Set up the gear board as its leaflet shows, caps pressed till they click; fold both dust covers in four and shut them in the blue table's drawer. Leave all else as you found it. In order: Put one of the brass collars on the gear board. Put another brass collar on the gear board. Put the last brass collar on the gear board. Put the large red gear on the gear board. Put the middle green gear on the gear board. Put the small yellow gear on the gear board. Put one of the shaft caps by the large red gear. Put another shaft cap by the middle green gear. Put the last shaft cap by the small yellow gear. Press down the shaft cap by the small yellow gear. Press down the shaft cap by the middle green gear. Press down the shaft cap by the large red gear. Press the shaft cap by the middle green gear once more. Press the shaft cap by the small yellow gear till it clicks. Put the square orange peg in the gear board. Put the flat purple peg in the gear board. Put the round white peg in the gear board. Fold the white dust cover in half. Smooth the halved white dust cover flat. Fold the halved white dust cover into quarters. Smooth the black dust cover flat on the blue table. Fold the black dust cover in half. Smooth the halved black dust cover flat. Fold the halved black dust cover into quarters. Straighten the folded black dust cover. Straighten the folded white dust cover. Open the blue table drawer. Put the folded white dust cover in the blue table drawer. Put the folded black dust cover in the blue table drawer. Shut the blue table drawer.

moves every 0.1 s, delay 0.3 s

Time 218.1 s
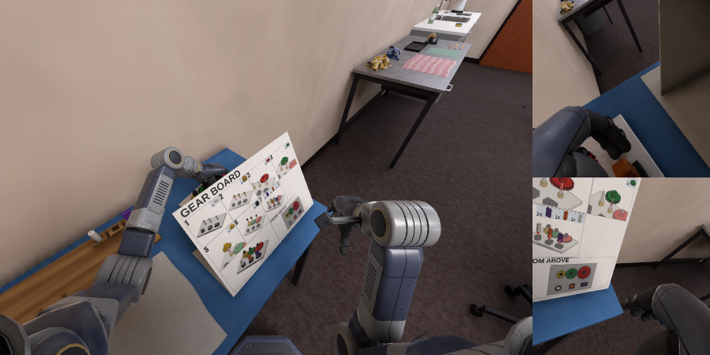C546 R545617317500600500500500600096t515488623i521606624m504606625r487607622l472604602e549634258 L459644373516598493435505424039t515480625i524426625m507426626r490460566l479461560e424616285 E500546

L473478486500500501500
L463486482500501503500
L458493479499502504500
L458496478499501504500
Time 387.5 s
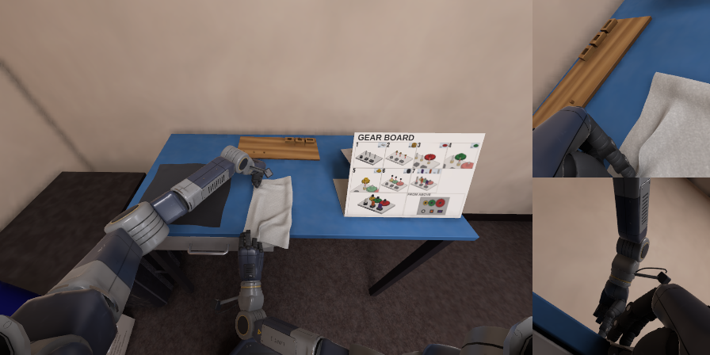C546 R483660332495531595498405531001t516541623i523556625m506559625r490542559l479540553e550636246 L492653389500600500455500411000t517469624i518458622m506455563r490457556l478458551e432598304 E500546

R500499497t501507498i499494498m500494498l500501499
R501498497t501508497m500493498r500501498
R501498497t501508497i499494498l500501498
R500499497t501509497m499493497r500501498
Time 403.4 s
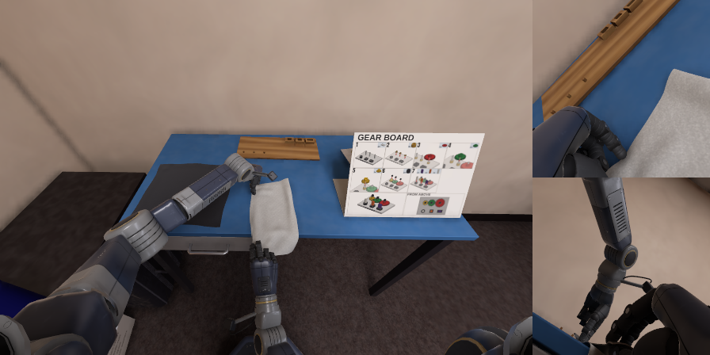C546 R491656322488534593496406533000t515543622i524553625m506555625r490543556l478542551e535627208 L489656388500600502474502403013t516475623i517438622m506456571r490460563l479461557e431601302 E500546

Lt500502501m500500497r500499497l500500498
L500501499t500503502i500497502r500499499l500499499
Lm500499500r499498500
Li499498501m500500502r499499501l500499501
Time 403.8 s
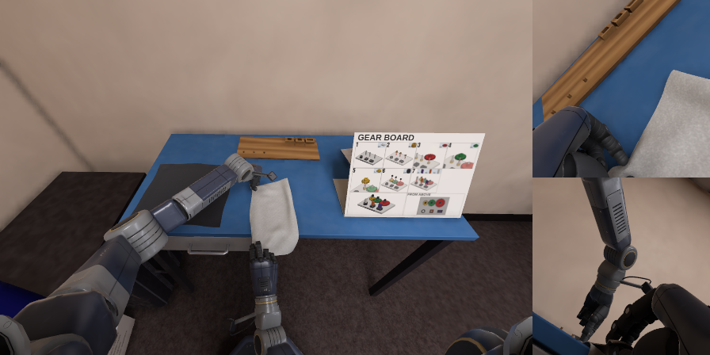C546 R491656321488534593496406533000t515543622i524553625m506555625r490543556l478542551e535626208 L489656388500600502474502403006t516468622i516439623m506456567r490460560l479461554e431602301 E500546

R500500500 Li499500501m500500503r500500502l500500502
R500500501 L500502500m500500503r500501503l500500502
R500499502 L500502502m500500503l500501502
R500499504 L499502504t500500501r500500502
R501500506 L499502506m500500502r500500502l501500502
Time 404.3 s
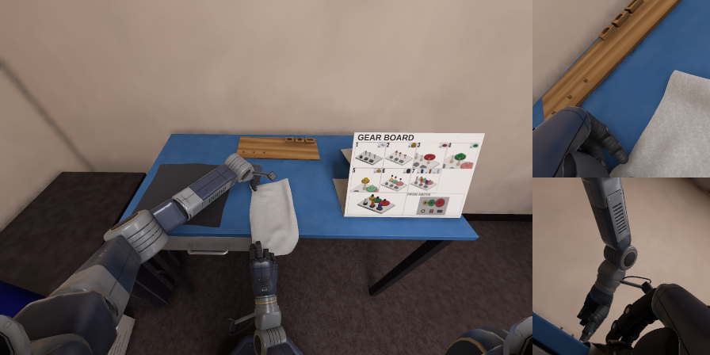C546 R491656321488534593496406534000t515543622i524553625m506555625r490543556l478542551e535627209 L489656388501600502474502403007t516469624i515438625m507456568r490459560l479460555e431601302 E500546

R500500507 L499502509
R499499508 L499502511i500501500m500500502
R500499509 L499503512t499498500r500500501
R500500509 L499503513
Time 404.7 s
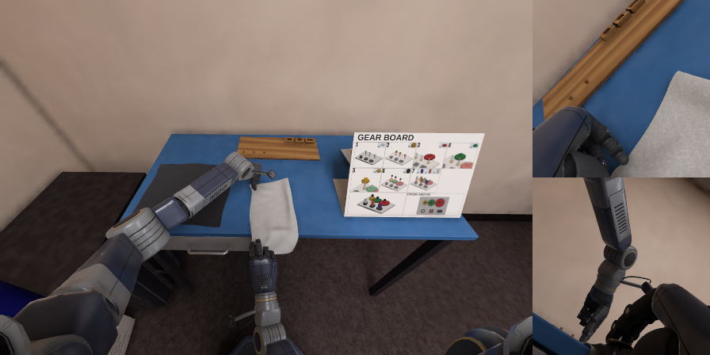C546 R491656324488534593496406533000t515543622i524553625m506555625r490543556l478542551e535627211 L489656391501600502474502403008t516471625i515438625m507456571r490459563l479461557e433600303 E500546

R500500509 L500503512
R500499508 L499503511t500496499
R500499507 L498503509i500501500
R499499505 L499503508
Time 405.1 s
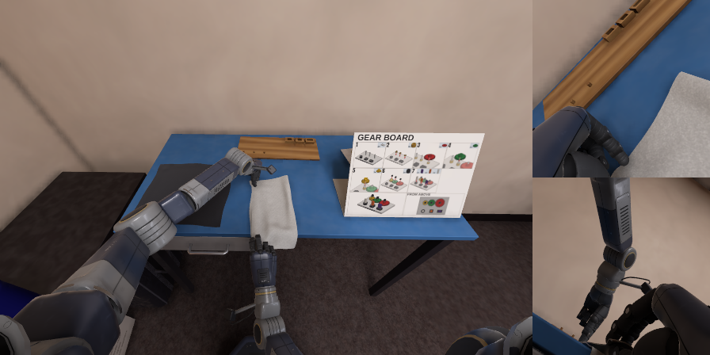C546 R491656328488534593496406533000t515543623i524553625m506555625r490543556l478542551e534629214 L489656396501600502474502403009t515472625i516439625m507457573r490459564l479460558e438597306 E500546

R499499503 L499503506
R500500502 L499503503
L499503502
hold
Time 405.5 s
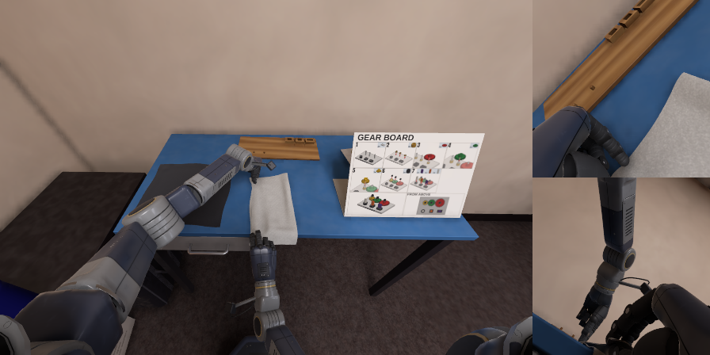C546 R491656331488534593496406533000t515543623i524553625m506555625r490543556l478542551e534630216 L489656400500600502474502403010t516473625i516440625m507456573r490459564l479460558e441595308 E500546

hold
hold
hold
hold
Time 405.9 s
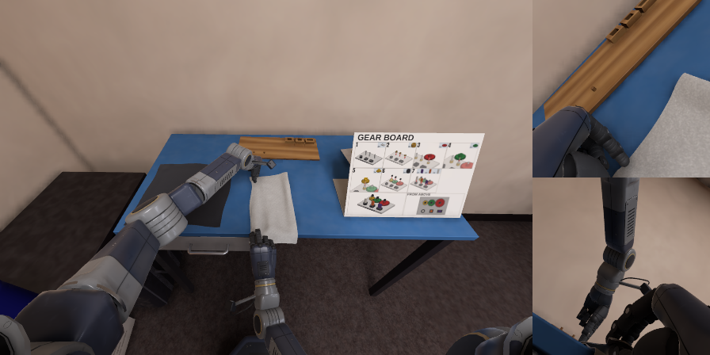C546 R491656332488534593496406534000t515543623i524553625m506555625r490543556l478542551e534630217 L489656401501600502474502403010t516474625i516440625m507456573r490459564l479460558e442595308 E500546

hold
hold
hold
hold
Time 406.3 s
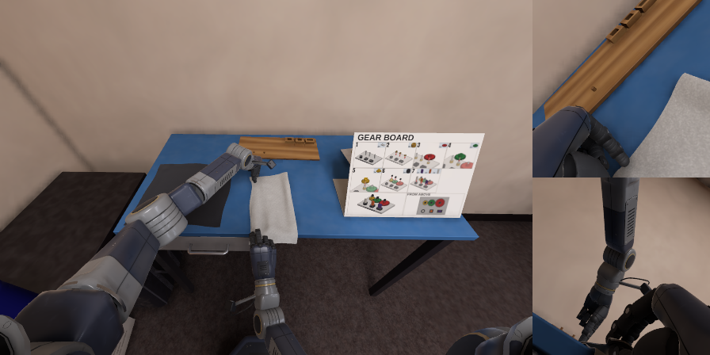C546 R491656332488534593496406534000t515543623i524553625m506555625r490543556l478542551e534630217 L489656401501600502474502403010t516474625i516440625m507456573r490459564l479460558e442595308 E500546

L499503499
hold
Rt501509497
Rt501503499i499500500m500500499r500500501l500500501 L499501499
Rt500487502i500514501m500513501r500497503l500500503 L499499500
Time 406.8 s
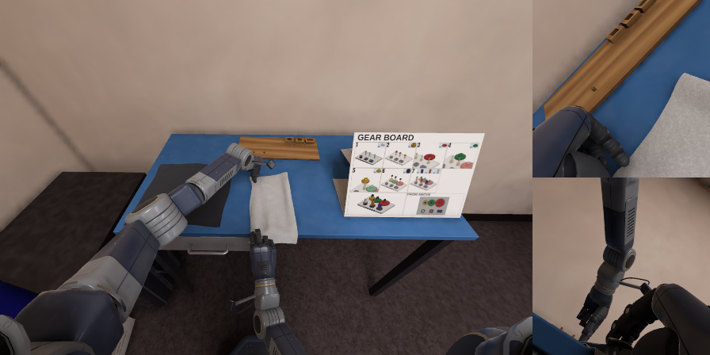C546 R491656332488534593496406534000t515543623i524553625m506555625r490543556l478542551e534630216 L489656401501600502474502403010t516473625i516440625m507456573r490459564l479460558e442595308 E500546

R500499497t500473502i500520501m500522501r500497506l501497507 L499496500
Rt500472502i500523500m500522501r500499507l501498504 L500492499
R500499496r500500505 L500487496t500501500i500496500m500500502r500500502l500500501e493495502
R500499495t500493499r500501503l500500502 L501484494t500510500i500488500
R500500493r500500502l501499502 L501482491t500514500i500485500
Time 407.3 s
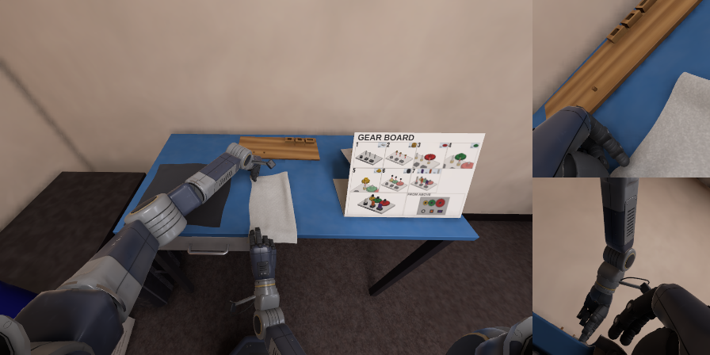C546 R490656331488534593496406534039t515520625i524573626m506576626r490540562l479539557e534629215 L488654400500600502474502403005t515468624i516440625m507456573r490459564l479460558e441594307 E500546

R501500490l500500502 L500482488i499488500l500501501
R501500487 L500482483
R502501484l500500501 L500482478
R503501483 L500483474
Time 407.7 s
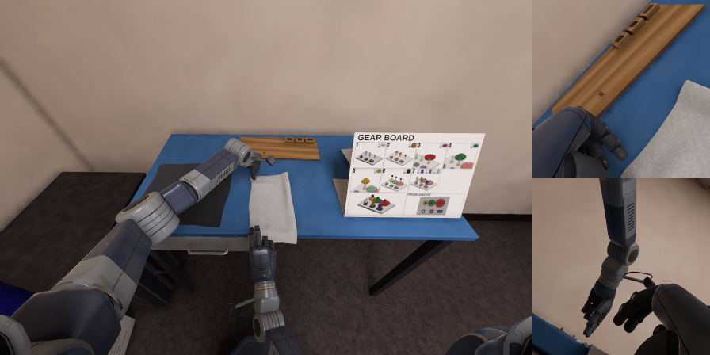C546 R490656329488534593496406534051t515514624i523580625m506581626r490540566l479539558e534629213 L489648398501600502474502403022t515479624i516427625m507456574r490460566l479460559e435594307 E500546

R503502482 L500485472
R504502483 L500488473e484503493
R505502485 L500492476e487503494
R504502489 L501495481e492504495
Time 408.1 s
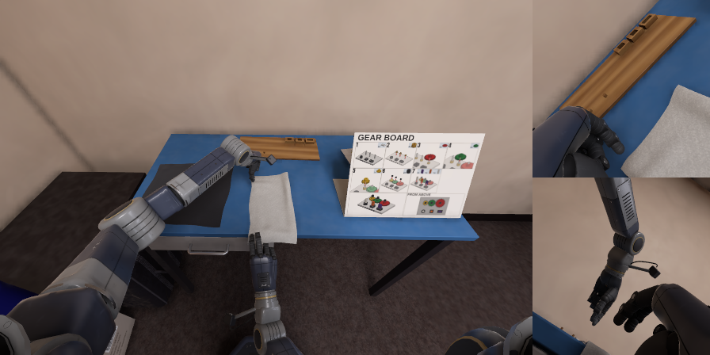C546 R491657322488534593496406534052t515514624i523580625m506581626r490540566l479539559e535627208 L488641388501600503474503403027t515483624i515424625m507456574r490460566l479461560e427596303 E500546

R503501493 L501497487e495502497
R502500496 L500498493500500501500
hold
hold
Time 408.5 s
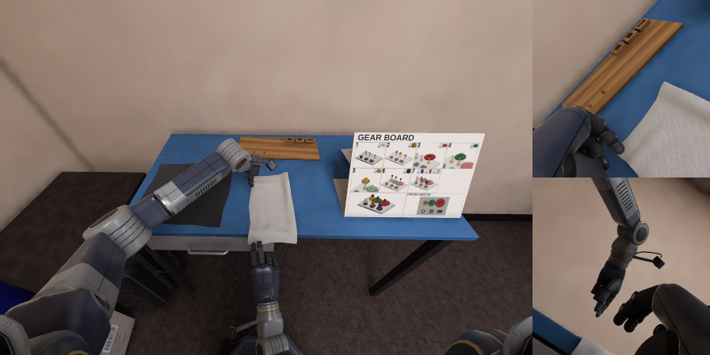C546 R493657317488534593496406533052t515514624i523580625m506581626r490540566l479539559e536625205 L488637379501600503475503403027t515483624i515424625m507456574r490460566l479461560e422598301 E500546

hold
L501499499
R502501497499500500500
R504504495
R506506493498499500500e509500496
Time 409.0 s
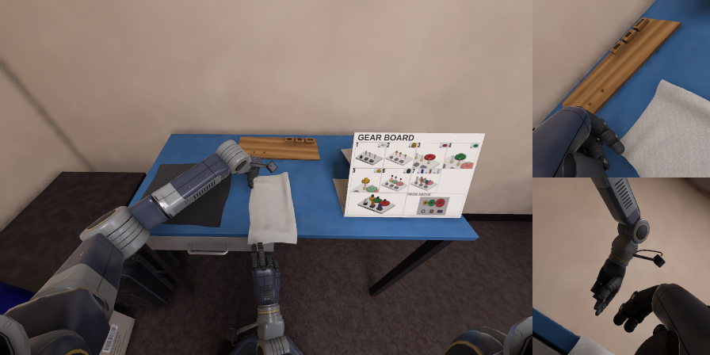C546 R493658316488534593496406534052t515514624i523580625m506581626r490540566l479539559e537625205 L488637378500600502475502403027t515483624i515424625m507456574r490460566l479461560e422598301 E500546

R509507491497498500500e513500495
R512508490497498500500e515499494
R514509489497498500500e517499494
R517510489497498500500e519499494
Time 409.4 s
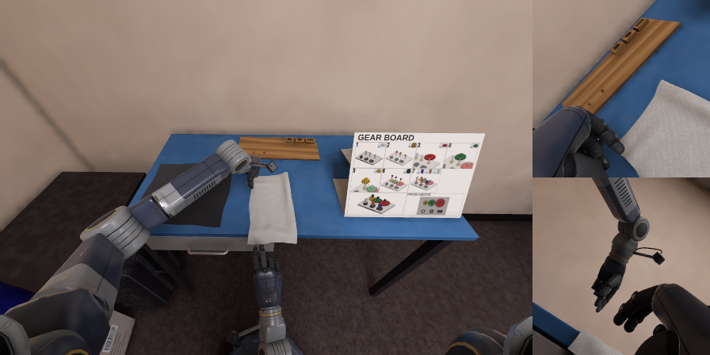C546 R495660314487536592496407536052t515514624i523580625m506581626r490540566l479539559e540625203 L488637378500600502474502403027t515483624i515424625m507456574r490460566l479461560e422597301 E500546

R519510490497497500500e521499494
R521508491497497500500e524499496
R523507493498497499500e526499497
R524505496498497499500e526499499
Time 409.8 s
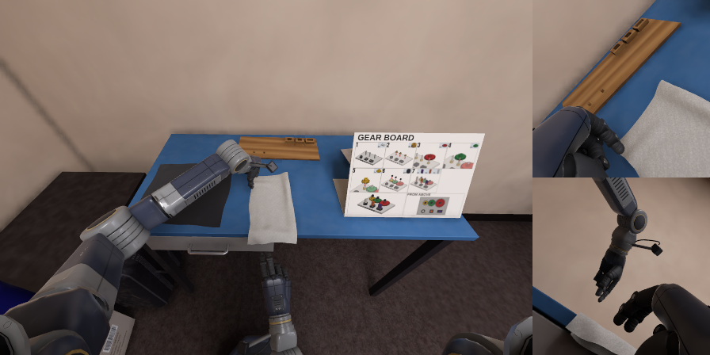C546 R501664310484541590494409540052t515514624i523580625m506581626r490540566l479539559e548624200 L488637378500600502474502403027t515483624i515424625m507456574r490460566l479461560e422598301 E500546

R523503499498497499500e527499502
R523500502499497499500e527499504
R522497505500497499500e526499506
R519495507501497500500e524500507
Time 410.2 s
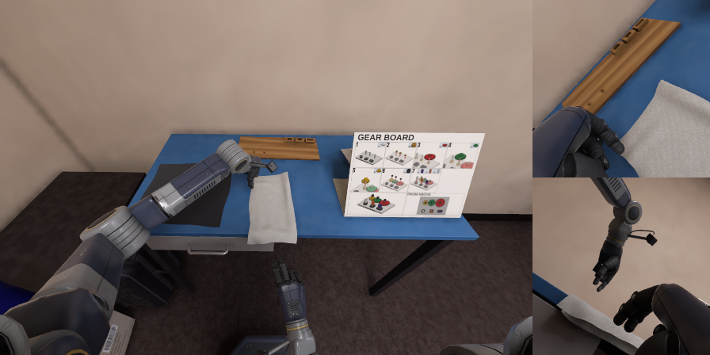C546 R511667307479544587491410543052t515514624i523580625m506581626r490540566l479539559e560623200 L488637378500600502474502403027t515483624i515424625m507456574r490460566l479461560e422597301 E500546

R517493508501497500500e522500509
R514492509501497500500e520499509
R512491510502498500500e518500510
R509491509502498500500e515500510
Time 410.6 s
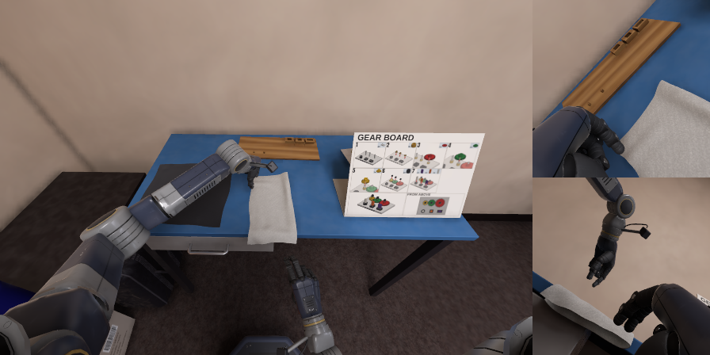C546 R520666310475544586488410542052t515514624i523580625m506581626r490540566l479539559e571623203 L488637378500600502474502403027t515483624i515424625m507456574r490460566l479461560e422597301 E500546

R507491508502498501500e512500508
R505493507e509500507
R503495505501499500500e506500505
R501496502e503500503
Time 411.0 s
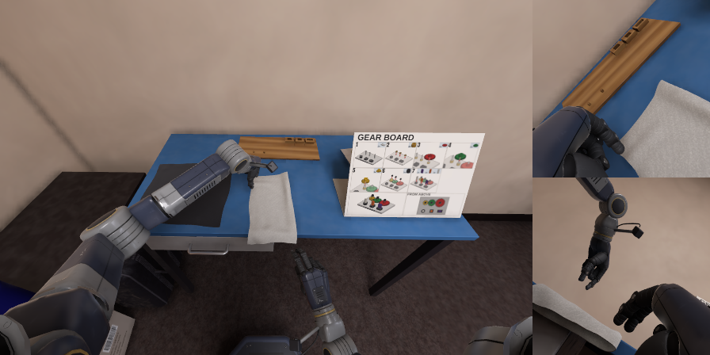C546 R525662315471542586487409540052t515514624i523580625m506581626r490540566l479539559e578623207 L488637378500600502474502403027t515483624i515424625m507456574r490460566l479461560e422598301 E500546

hold
hold
hold
Lt500503501i501496501m499500503
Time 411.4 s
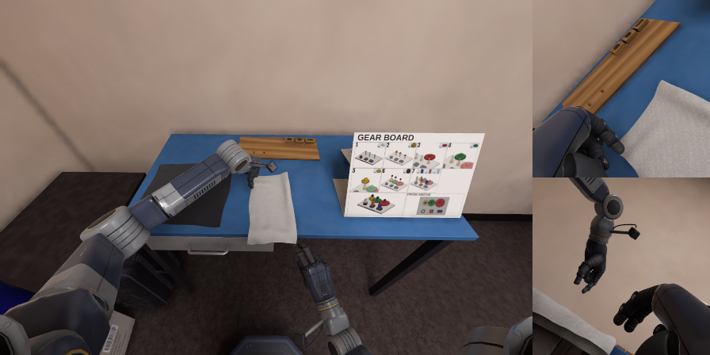C546 R526660317470541586487409539052t515514624i523580625m506581626r490540566l479539559e580623208 L488637378500600502474502403027t515483624i515424625m507456574r490460566l479461560e422598301 E500546

Lt500511502i503487502m499499518
Lt500521501i506478501m498480540
Lt500522498i506478498m500446544
Lt500517497i506486497m501447528
hold
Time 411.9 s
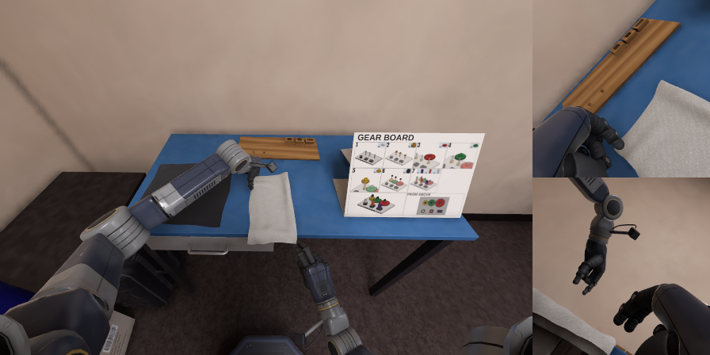C546 R526660317470541586487409539052t515514624i523580625m506581626r490540566l479539559e580623208 L488637378500600502474502403049t515495626i518409627m505454598r490460566l479461560e422598301 E500546

Lm501483500
hold
hold
Le506510496
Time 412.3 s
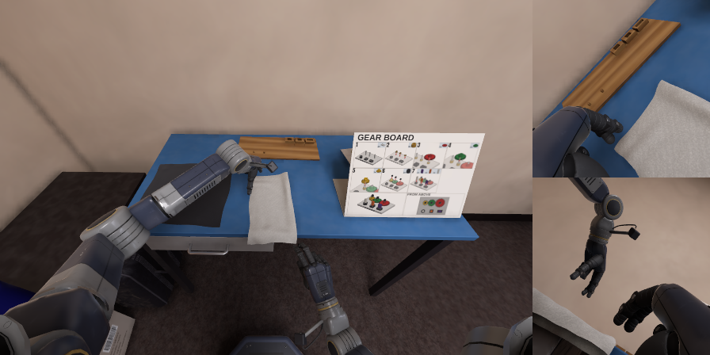C546 R526660317470541586487409539052t515514624i523580625m506581626r490540566l479539559e580623208 L488637378500600502474502403096t515512623i524396625m506397626r490460566l479461560e422598301 E500546

L500499499e513520492
Le518523491
Le519522490
Le520520490
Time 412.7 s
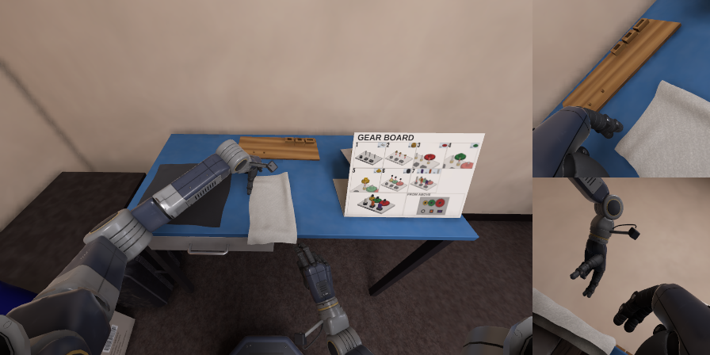C546 R526660317470541586487409539052t515514624i523580625m506581626r490540566l479539559e580623208 L488637378500600502474502403096t515512623i524396625m506394625r490460566l479461560e425602299 E500546

Le520518491
Le521516491
Le522514491
Le522512491
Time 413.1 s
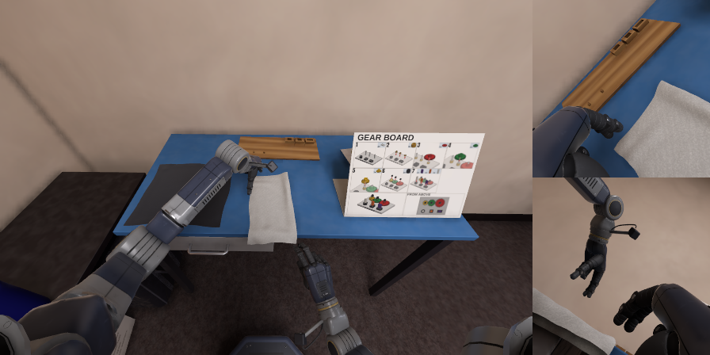C546 R526660317470541586487409539052t515514624i523580625m506581626r490540566l479539559e580623208 L488637378500600502475502403096t515512623i524396625m506394625r490460566l479461560e433611295 E500546

Le522511492
Le522509492
Le522507492
Le522506493
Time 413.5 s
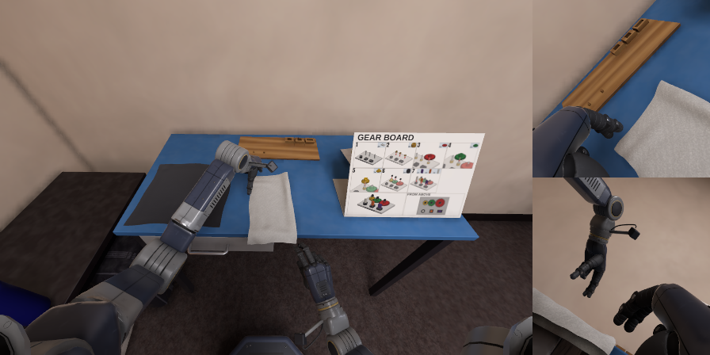C546 R526660317470541586487409539052t515514624i523580625m506581626r490540566l479539559e580623208 L488637378500600502474502403096t515512623i524396625m506394625r490460566l479461560e442616291 E500546

hold
Le507501498
hold
hold
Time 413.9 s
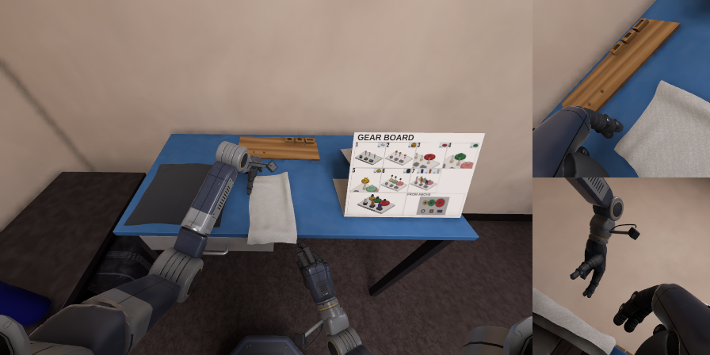C546 R526660317470541586487409539052t515514624i523580625m506581626r490540566l479539559e580623208 L488637378500600502474502403096t515512623i524396625m506394625r490460566l479461560e450619288 E500546

hold
L499500493502500499500t500494502i500507501m500506500
L498500486504501498500t500489501i500512501m500512500
L496500474508502497500t500487501m500512500
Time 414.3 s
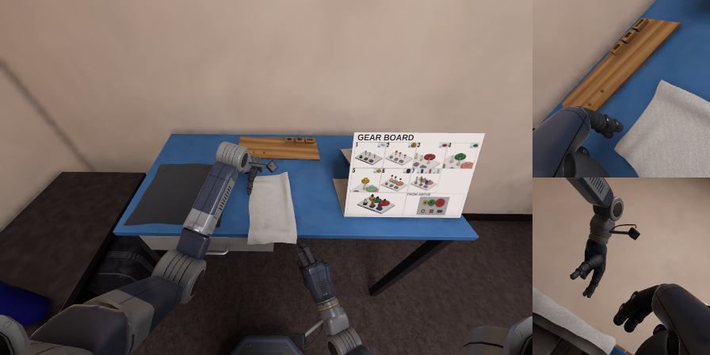C546 R526660317470541586487409539052t515514624i523580625m506581626r490540566l479539559e580623208 L488637378500600502474502403096t515512623i524396625m506394625r490460566l479461560e452619288 E500546

L494500464512502496500t500489500i500505498m500512500
L493500458514502496500t500490500i500507499m500512500
L494501457514502496500t500490500i500510500m500510500
L495502458514503495500t500497500i500501500m500501500r500500499
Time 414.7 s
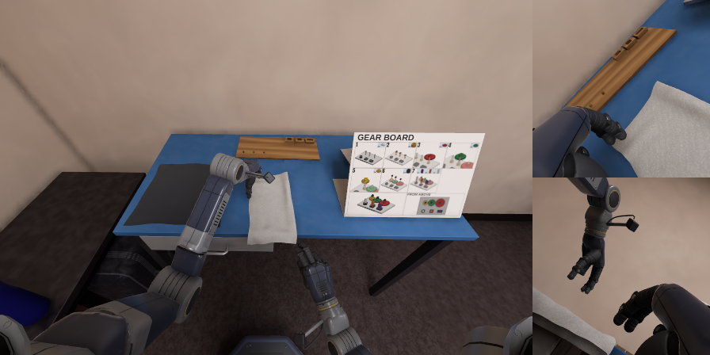C546 R526660317470541586487409539052t515514624i523580625m506581626r490540566l479539559e580623208 L487637368504599514473515405074t515498625i524409626m506408625r490460566l479461560e449628274 E500546

L496502459515503495500t500491499i500503500m500503499r500500498l500499498
L496502461515502495500t500502500i500499500m500501500r500501500l501500500
L497503462515502495500t500495500i500505500m500505500r500500499l500500499
L498505463515502494500t500501500i500503500m500501500r500500501l500500501
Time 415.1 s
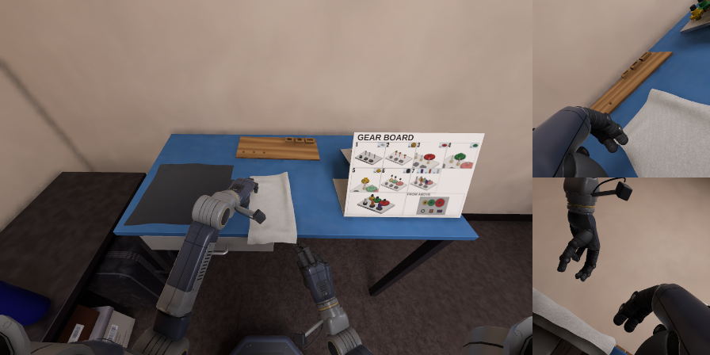C546 R526660317470541586487409539052t515514624i523580625m506581626r490540566l479539559e580623208 L485638351512593536471538412059t515489625i524415626m506416625r490460565l479461559e446636246 E500546

L499507463515501494500t500494500i500501500m500502500
L499509463514501495500t500501500i500501500m500499500
L499512465514501495500
L498514469515501494500
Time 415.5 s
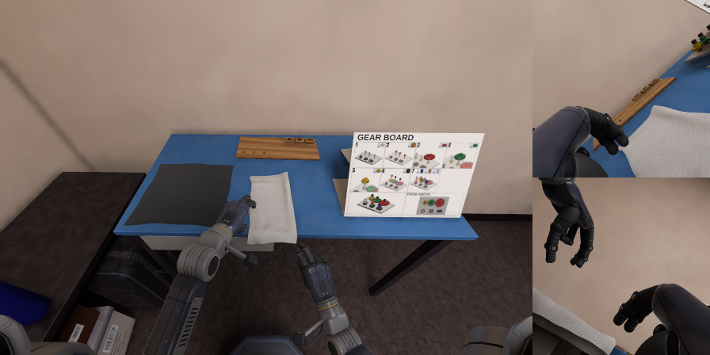C546 R526660317470541586487409539052t515514624i523580625m506581626r490540566l479539559e580623209 L485639336520581556473559424052t515486625i524418626m506419625r490460566l478461559e446632216 E500546

L497517474515501494500
L497519481515500495500
L499522486515500495500
L501528490514500494500
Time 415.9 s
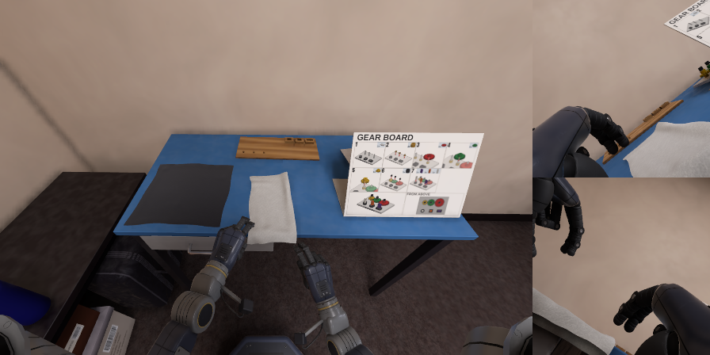C546 R526660317470541586487409539052t515514624i523580625m506581626r490540566l479539559e580623209 L484644323527565571478576439053t515487625i524419626m506419625r490460566l478461560e431623202 E500546

L501532493513500495500
L501526496510500496500
L501517498506500498500
L501508499
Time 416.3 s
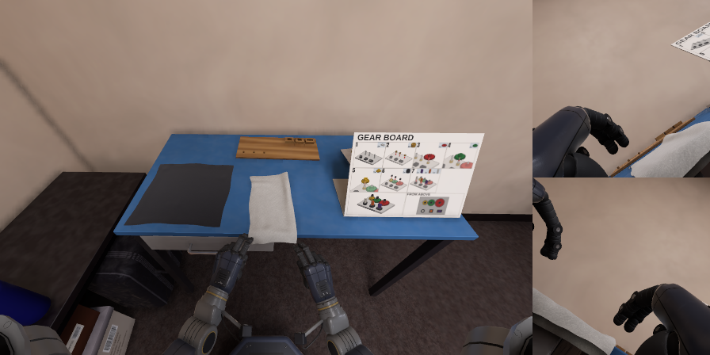C546 R526660317470541586487409539052t515514624i523580625m506581626r490540566l479539559e580623209 L484656318531546583484589457053t515487625i524419626m506419625r490460566l478461560e425624207 E500546

hold
L500499500500500500500
hold
R500500500
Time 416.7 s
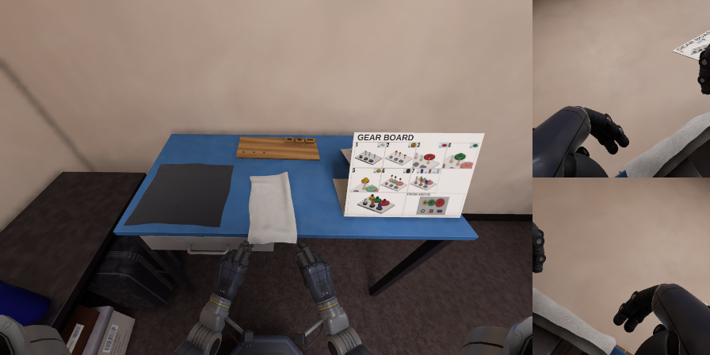C546 R526660317470541586487409539052t515514624i523580625m506581626r490540566l479539559e580623209 L485660318532541586486591462053t515487625i524419626m506419625r490460566l478461560e426626210 E500546

R499500502 L501500502
R498500505 L503501504
R496501509 L505501508
R495502513 L506502512500501499500
R494502515 L507502515
R494501516 L507501516
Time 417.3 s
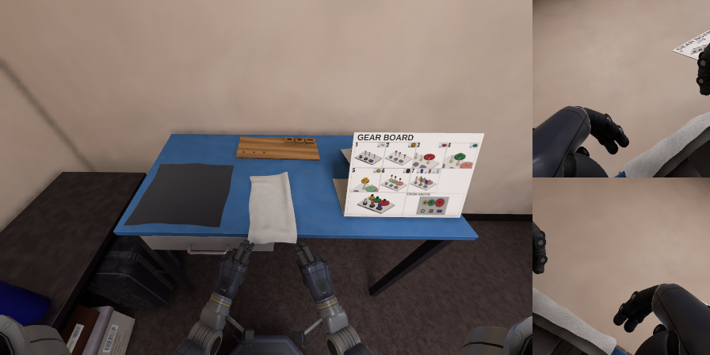C546 R525660319470541586487409539052t515514624i523580625m506581626r490540566l479539559e579624210 L486660320532541586486591462053t515487625i524419626m506419625r490460566l478461560e427627211 E500546

R496501516 L506501516
R496500516 L506501516
R496500516 L505500515
R497500515 L504500514
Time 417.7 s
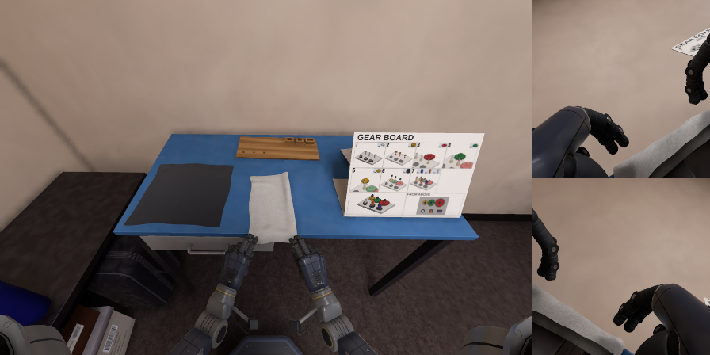C546 R523661326470541586487409539052t515514624i523580625m506581626r490540566l479539559e575628215 L489661326533540585486591462053t515487625i524419626m506419625r490460566l478461560e431630217 E500546

R498500511 L503500510
R499500506 L502499506
R500499502
hold
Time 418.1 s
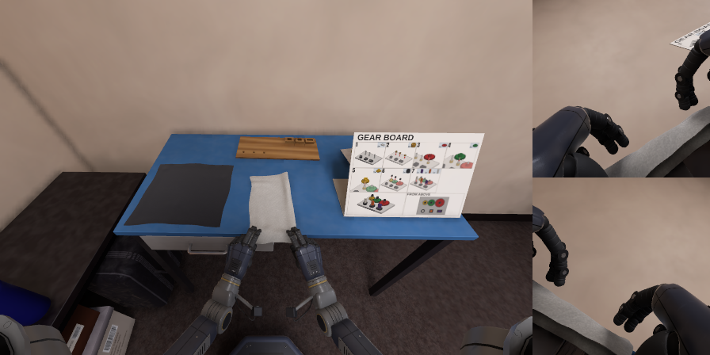C546 R521661333470541586487409539052t515514624i523580625m506581626r490540566l479539559e572630219 L491662333533541585486591462053t515487625i524419626m506419625r490460566l478461560e434632221 E500546

L499500499
hold
hold
hold
